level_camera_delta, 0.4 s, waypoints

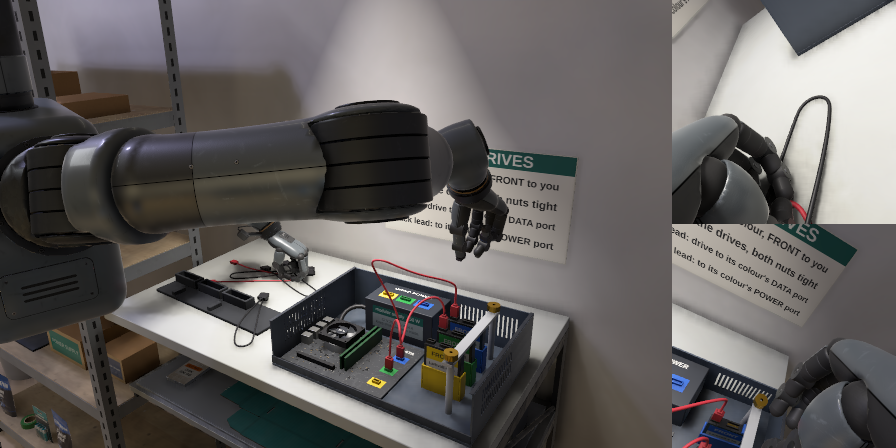R 210 358 855, -10 99 9, 73 2 69, 19, tips 17 29 123, 25 65 125, 6 64 125, -13 40 67. L -134 638 1336, 1 100 -1, -97 1 25, 0, tips 18 -38 107, 24 -50 109, 6 -44 72, -13 -40 64. Base. Camera 636, -1 34 94, 100 3 0

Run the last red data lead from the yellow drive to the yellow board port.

R500500501500500500501t500500500i500500499m500500500r500500500 L503496498500500500500t500497499i500504498m500500495r500500496 B500500500
